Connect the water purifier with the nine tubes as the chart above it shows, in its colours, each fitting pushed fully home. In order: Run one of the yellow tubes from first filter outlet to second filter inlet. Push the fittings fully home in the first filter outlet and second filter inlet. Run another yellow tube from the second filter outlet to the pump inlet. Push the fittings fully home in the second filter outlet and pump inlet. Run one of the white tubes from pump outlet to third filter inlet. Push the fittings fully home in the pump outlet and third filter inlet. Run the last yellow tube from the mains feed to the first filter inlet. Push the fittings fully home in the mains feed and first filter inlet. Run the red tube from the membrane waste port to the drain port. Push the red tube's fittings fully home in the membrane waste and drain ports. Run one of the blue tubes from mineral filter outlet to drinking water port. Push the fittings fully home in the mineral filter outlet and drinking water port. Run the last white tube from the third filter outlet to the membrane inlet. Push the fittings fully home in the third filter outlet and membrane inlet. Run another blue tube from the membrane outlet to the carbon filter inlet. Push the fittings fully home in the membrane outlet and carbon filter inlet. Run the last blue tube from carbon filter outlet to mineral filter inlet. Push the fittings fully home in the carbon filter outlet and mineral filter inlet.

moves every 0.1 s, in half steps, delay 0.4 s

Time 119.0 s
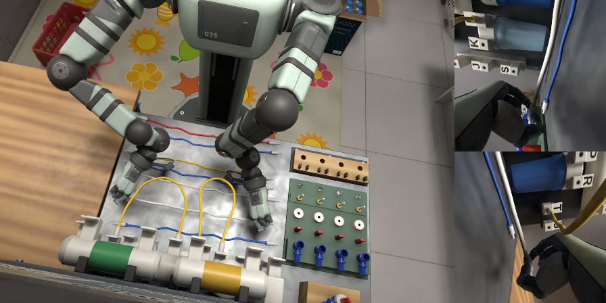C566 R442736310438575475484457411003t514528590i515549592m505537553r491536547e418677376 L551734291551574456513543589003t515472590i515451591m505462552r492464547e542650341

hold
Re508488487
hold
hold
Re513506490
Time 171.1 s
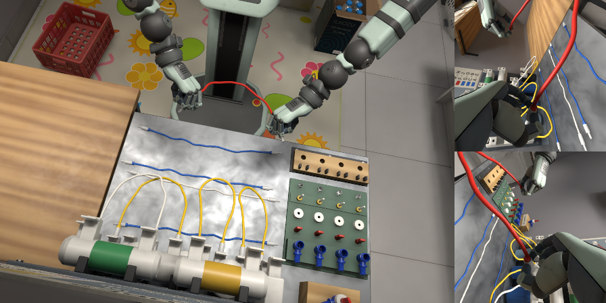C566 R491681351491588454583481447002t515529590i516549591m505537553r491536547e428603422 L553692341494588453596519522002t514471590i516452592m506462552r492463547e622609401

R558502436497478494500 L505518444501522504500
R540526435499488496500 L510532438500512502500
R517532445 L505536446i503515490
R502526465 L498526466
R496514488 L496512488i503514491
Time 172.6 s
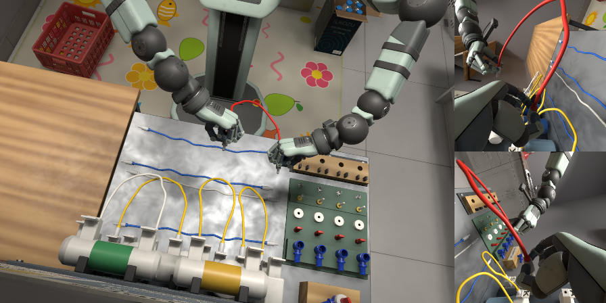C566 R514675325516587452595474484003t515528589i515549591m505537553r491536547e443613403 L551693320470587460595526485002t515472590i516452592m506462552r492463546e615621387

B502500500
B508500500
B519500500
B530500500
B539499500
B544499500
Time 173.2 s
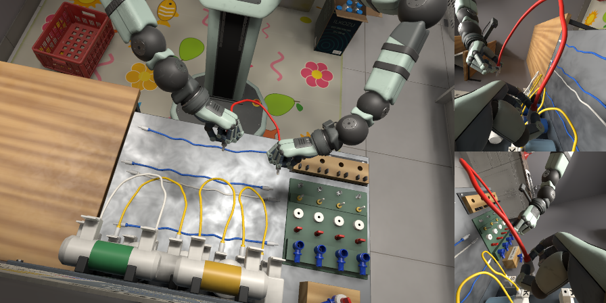C566 R514675325516586452595474484003t515528590i515549591m505537553r491536547e443613403 L551693320470587460595526485002t515472591i516452592m506462552r492463546e615622387

B546499500
B545500500
B539500500
L503492516 B532500500
B523499500
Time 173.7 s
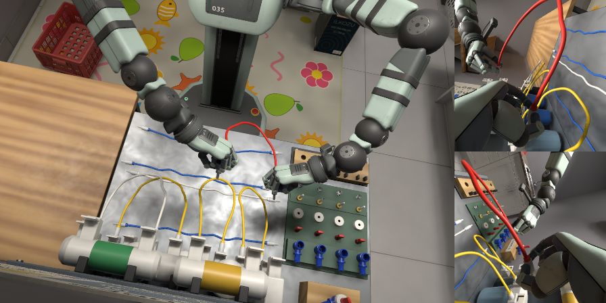C566 R511677305516587454595474483003t515528590i515549591m505537553r491536547e440612387 L547696301471587461596526485002t515472591i516452592m506462552r492463546e612621372

B512499500
hold
hold
hold
L503500504
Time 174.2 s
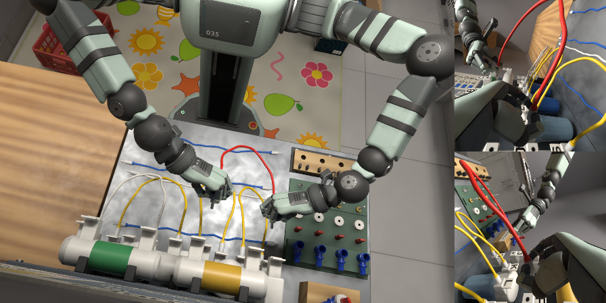C566 R509674292516586452595474484003t515528590i515549591m505537553r491536547e436610371 L545693286470586459595526485002t515472591i516452592m506462552r492463546e611619355

R497506496
hold
hold
L499498508
hold
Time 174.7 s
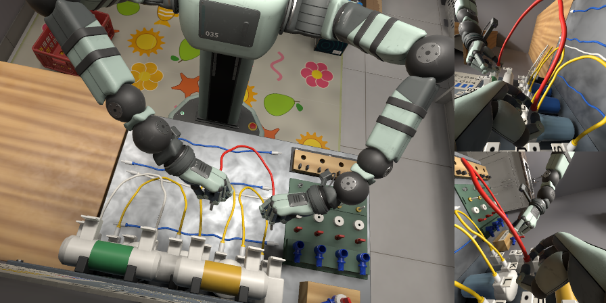C566 R508674290516586452595474484003t515528590i515549591m505537553r491536547e436610370 L545693285470586459595526485002t515472591i516452592m506462552r492463546e611619354

hold
R499502504 L499500504
R498504500 L498502502
R496510490500498500500 L499508492500502500500
R495518479 L498516478498504500500
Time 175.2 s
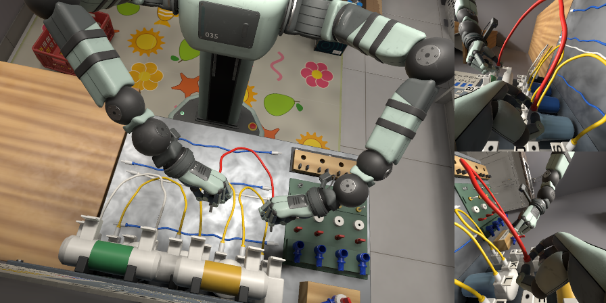C566 R508675290516586452595474484003t515528590i515549591m505537553r491536547e436610370 L544693284470587460595526485002t515472591i516452592m506462552r492463546e611619354

R492528463502498500500 L498526460498504500500
R490530453502496500500 L496530452498504500500
R491524459t500507497i501494497 L495522458498504500500r500500501
R493512471t500508496i501493496 L496510472t501490495i501509495
R495504485500500498500t501509496i502492496 L496502487t501492496i501507496
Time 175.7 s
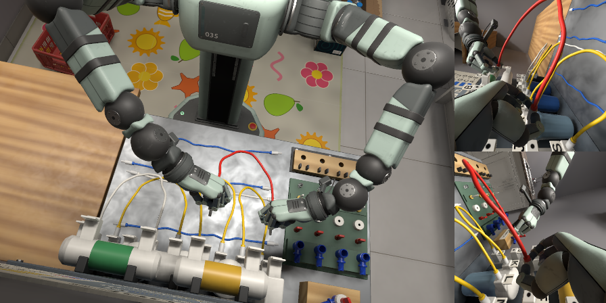C566 R507676287516587452595474485003t515528590i515549591m505537553r491536547e437612368 L544695282469586460595526483002t515472591i516452592m506462552r492463546e609621352

R497500494t501506497i501494497 L497498494
hold
R498500502
L499500504
R499500504
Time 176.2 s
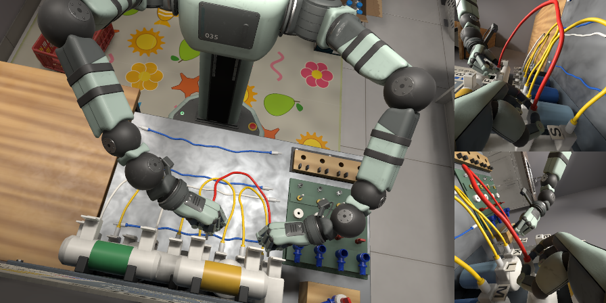C566 R506682277517587454595474486002t514528590i515549591m505537553r491536547e441619362 L543700271468586460595526481002t515472590i515452592m506462552r492463547e603630345

hold
hold
hold
R497500509 L499496508
hold
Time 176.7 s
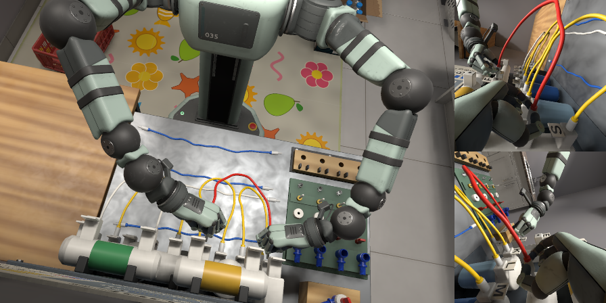C566 R506682276518587454595473486002t514528589i515549591m505537553r491536547e441620362 L543700270468586460595526481002t515472590i516452592m506462552r492463547e603631345

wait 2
R498498502 L497498505
L497500505
R498500502 L496500503
R498500502 L496500503
R498500500 L496498501
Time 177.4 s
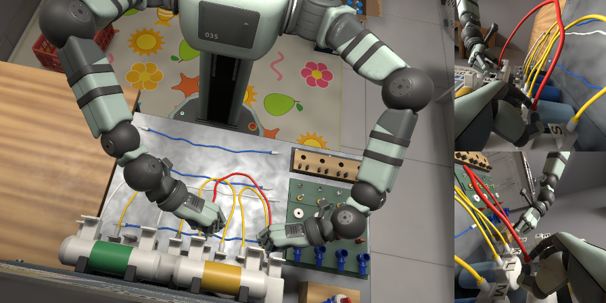C566 R506682276518587454595473486002t514528589i515549591m505537553r491536547e441619362 L543700270468586460595526481002t515472590i516452592m506462552r492463547e603630345

R498500498 L496498501
R497500496 L498498498
R498500498 L498498500
L496498503
Lt500491496i501508496
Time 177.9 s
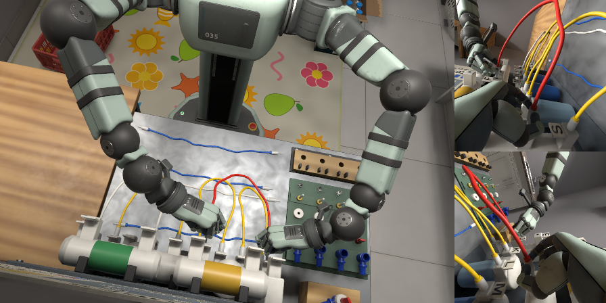C566 R505681275518587454595473486002t514528589i515549591m505537553r491536547e441620362 L543700269468586460595526481002t515472590i516452592m506462552r492463547e602631344

Lt500489495i502510495
Lt500487494i502511494
Lt500486492i502513492
Lt501484491i500514491
hold
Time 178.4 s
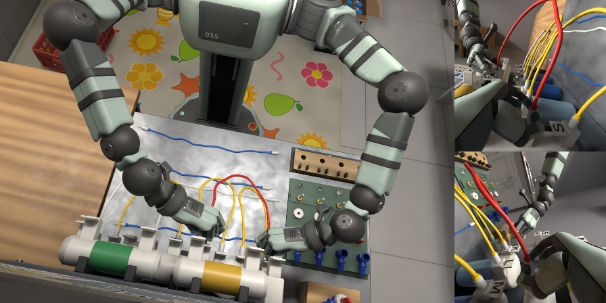C566 R505681274518587454595473486003t515528590i515549591m505537553r491536547e442620361 L543700268468586460595526481002t516472590i515452591m506462552r492463547e601632344

hold
hold
hold
R498502502 L500498502
R498502500 L502498500
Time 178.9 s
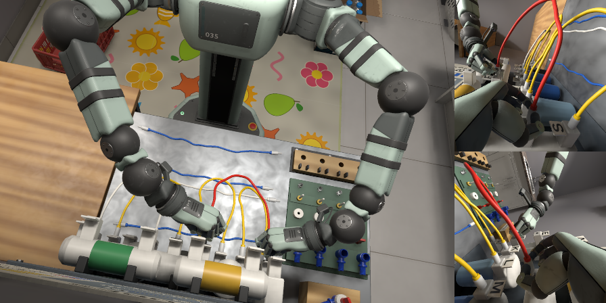C566 R505681274518587454595473486003t515528590i515549591m505537553r491536547e442620361 L543700268468586460595526481002t515472590i515452591m506462552r492463547e601632344

R495502497t501507497 L502498498
R495502495t501509496i502492496 L501498494
R493502493t501510495i502491495 L500498490
R492502491t501512495i502489494 L500498488498500498500
Rt501513494i502488493
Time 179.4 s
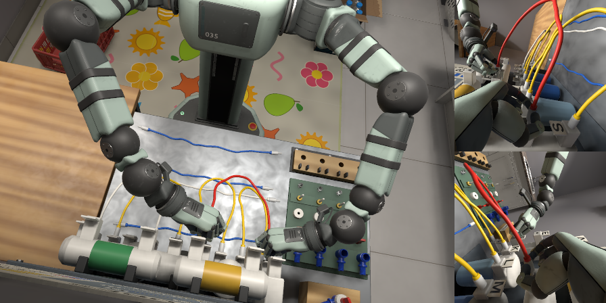C566 R505681274518587454595473486003t515528589i515549591m505537553r491536547e442621361 L543700268468586460595526481002t515472590i515452592m506462552r492463547e601632343

R495502497t501514493i502486492 L502498498
R498504502 L500498502
R499502506 L501498506
hold
L501498506
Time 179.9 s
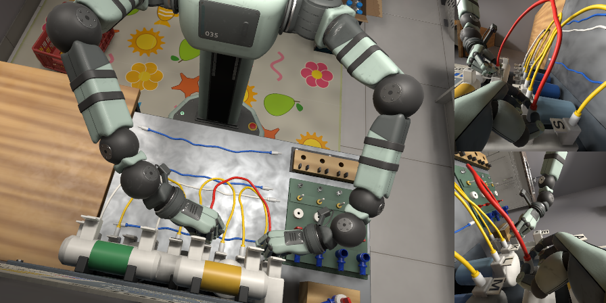C566 R505681273518587454595473487002t516529589i516549591m505537553r491536547e443622360 L543700267468586460595526480002t516472590i515452592m506462552r492463547e600634342

hold
hold
Rt500507497i501493496 Lt500492496i502508495
Rt501500500i500499500 Lt501500500i500501500
Rt500499500i500501500 Lt500501500i500499500
hold
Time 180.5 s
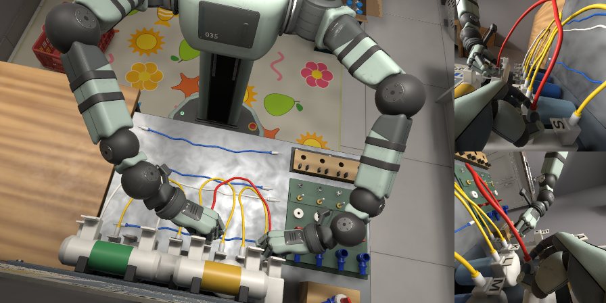C566 R505681273518587454595473486002t515529589i515549591m505537553r491536547e443621360 L543700267468586460595526480002t515472590i515452592m506462552r492463547e601633343

Rt500499500i500501500 Lt500501500i500499500
R499502506i500501500
Rt500496500i500503499 Lt500505500i499496500
Li499496499
Rt500498500i500503500m500500501r500499501 Lt500502499
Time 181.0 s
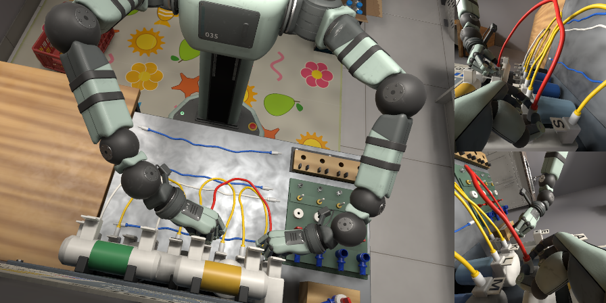C566 R505681273518587454595473486004t515527590i515550592m505537553r491536547e443621360 L543700266468586460595526480004t516473590i515450592m506462552r492463547e601633343

Rm500499505r500499504 Lt500499500i500498500m500501504r500502503
R500500510i499501501m500500505r500499505 L498498512t499498500m500500505r500502505
R500500514498502500500t499500500m500500505r500499505 L499498516498498500500m500500506r500502506
R501500518496504501500m500500505r500499504 L500498522498496500500m499500505r500501505
R502500524496506501500t499500501r500499504 L498498527498496500500m499500504
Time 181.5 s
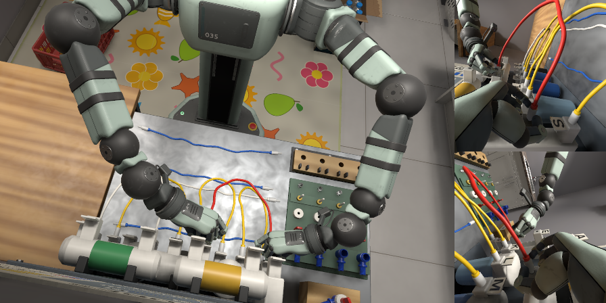C566 R505681273518587454595473486009t515524590i515554591m505537553r491536547e443621361 L543700266469586460595526481011t516477590i515446591m506462553r492463547e601633343

R502502524496506503500m500500502 L498498527498496500500m500501503r500500502
R501502520496504503500m500500501 L500500522m500500502
R501502516496504501500m500500501 L501500518498498498500
hold
hold
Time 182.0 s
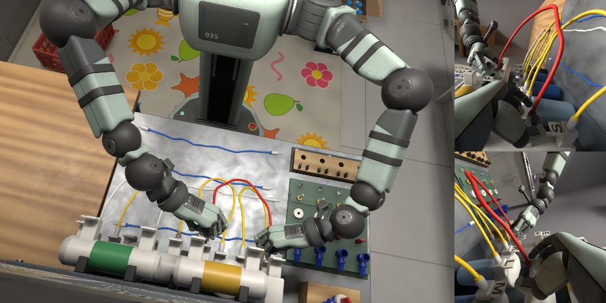C566 R505681276516586452595474484009t514524590i514555592m505537561r492534555e441619362 L543700270469585458595526483009t515476590i515445592m505463561r492466554e603630345

hold
R500498502t500503500i500496500 L499500504t500497500i500504500
R500498502500498500500t500505500i500495500 L500500502t500496500i500505500
Ri501495500 L501500504500500500500i501505500
Ri501494500 Li501505500
R499500504i501495500 Li501505500
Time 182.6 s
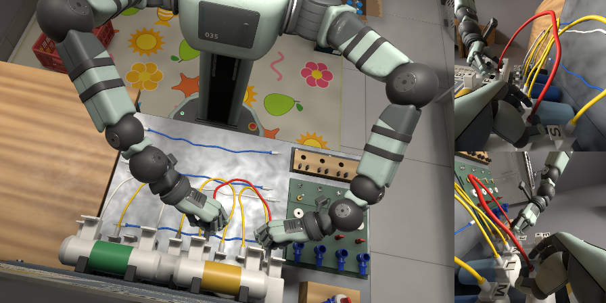C566 R506682277514585450595474482009t514524591i514555592m505537562r492534555e440617363 L543700272470585457595526484009t515476590i515445592m505463562r492466555e604628346

Rt500501500i500494500 Lt500498500i500505499
Rt500503500i500495499 Lt500497500i500505499
Rt500504500i501494499 L499498504t500496500i500505499
R498500498t500505499i501494498 L498498498t500496500i501505499
R497500492t500501499i500498499 L497500494t500498500i501503499
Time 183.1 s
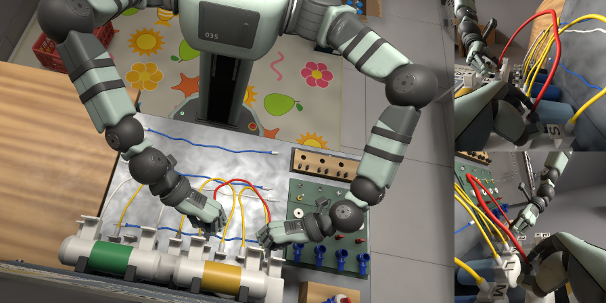C566 R506681277514585450595474483001t514529591i516547592m505537562r492534555e441617363 L544700271470585457595526484002t515472590i516452592m505463562r492466555e604628346

Rt500507496i501493495m500500499r500500499 L497500494t500494497i501506496m500500499
R495500493t501513493i502489492m500500497r500500497 Lt501489494i502510493m500500497r500500497
Rt502516491i504486490 Lt502485491i503514490
Ri503486490m500500497 Lt502486492m500500497
Rm500500497r500500498 Lm500500497r500500498
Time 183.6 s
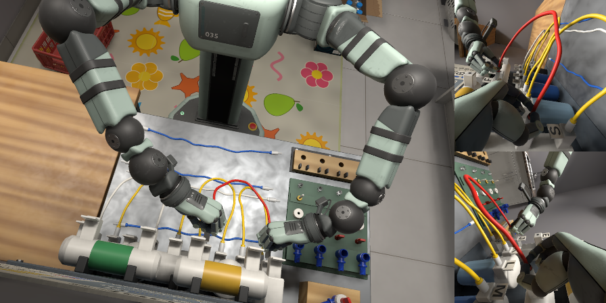C566 R506681277514585450595474483000t515529592i516544593m505537562r492534555e441618363 L544700271470585457595526484000t515471591i516455593m505463562r492466555e603629345

Rr500500498 Li503513492r500500498
Rm500500497r500500498 Lm500500497r500500498
Rr500500498 Lr500500498
R495500495m500500498r500500498 L495498497m500500498r500500498
R494500491m500500498r500501498 L495498495m500500498r500499498
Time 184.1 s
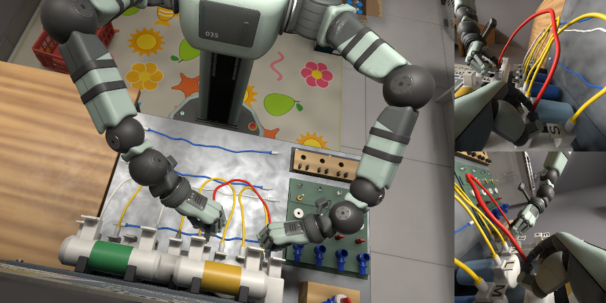C566 R506681276514585450595474483000t515529591i516544592m505537559r492534552e442618362 L543700271470585457595526484000t515470590i516455591m505463559r492466552e603630345

R494502487r500501498 L494496491m500500498r500499498
R492502485m500501498 L496498487m500499498
R491500481r500501499 L495498483r500499499
R490500477 L495498479
R488502478r500501499 L495498479t501486494
R488502478 L495498479
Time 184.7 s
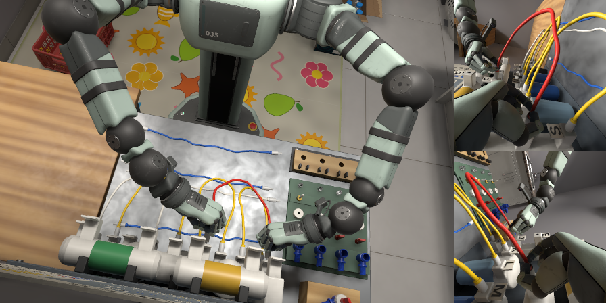C566 R506681276514586450595474483000t515529591i516544592m505537554r492535548e442618362 L543700271470585457595526484000t515470590i516455591m505463554r492465548e603630345

R488502478
hold
hold
hold
R493502495 L497498496
